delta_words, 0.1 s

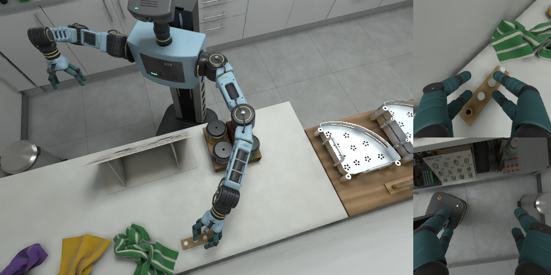R -645 903 691, 5 96 -27, -99 1 -14, 103, tips 19 -60 131, 19 60 132, -19 60 131, -19 -60 131. L -28 1011 30, -40 70 -59, -83 0 56, 34, tips 19 25 131, 19 -25 131, -19 -25 131, -19 25 131. Base. Camera 1087, -1 91 41, 100 2 0

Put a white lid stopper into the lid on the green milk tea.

R right 0 open 1t500500500i500500500m500500500r500500500 L right 1 down 26 close 1m500500500r500500500 B500500500
